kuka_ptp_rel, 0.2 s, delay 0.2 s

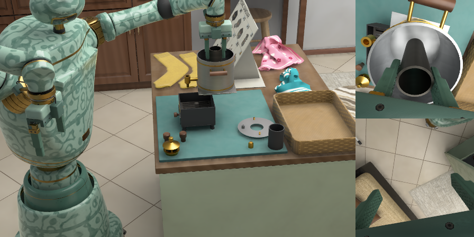R joints 47 147 -24 137 163 -86 35, 269 -391 286, 0 0 -100, 0 100 0, 110. L joints 114 42 -78 82 148 -140 24, 577 269 267, 0 0 -100, 95 31 0, 46. Torso joints 215. Base. Camera 935 -1415 1024, -25 82 -51, 96 27 -4

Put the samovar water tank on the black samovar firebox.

L: PTP_REL {A1 0.32, A2 -0.04, A3 -0.80, A4 5.35, A5 -0.28, A6 2.75, A7 4.00}
L: GRIP(35.8)
